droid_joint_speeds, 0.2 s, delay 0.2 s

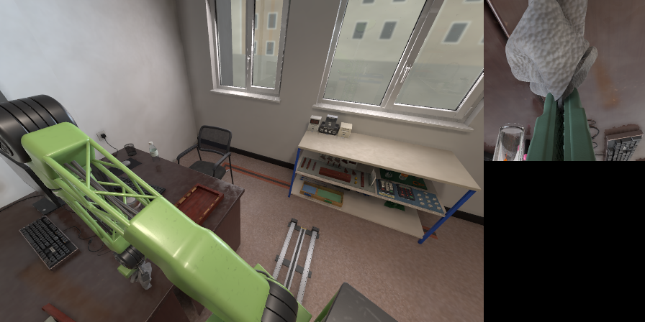R joints -20 53 145 1 -40 1, 599 196 128, 37 12 -92, -31 95 0, 4. Torso joints 802. Base. Camera 0 132 979, 58 -58 -58, -71 -71 0

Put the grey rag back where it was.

[0.00, 0.32, -0.06, 0.00, -0.26, 0.01, 1.00, 0.001, 0.000, 0.000, 0.00]
